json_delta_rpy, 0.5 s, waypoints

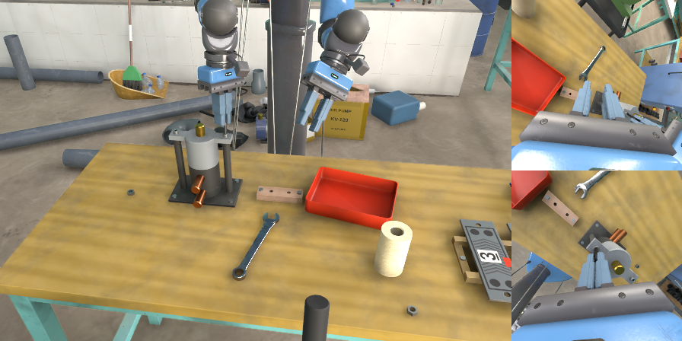R 583 113 209, 15 4 -99, 93 -34 12, 6. L 557 312 229, 65 -15 -74, 42 -75 52, 24. Base. Camera 1307 555 662, -73 -36 -58, -43 90 -2

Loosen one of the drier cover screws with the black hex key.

{"right": {"position": {"x": 6.8, "y": 1.7, "z": -3.9}, "rotation": {"roll": -2.4, "pitch": 8.3, "yaw": 7.5}, "grip": 0.00}, "left": {"position": {"x": 1.1, "y": 0.3, "z": -0.7}, "rotation": {"roll": 0.0, "pitch": 0.1, "yaw": 0.0}}, "base": {"forward": -0.1, "left": -0.1, "turn_left": 0.0}}
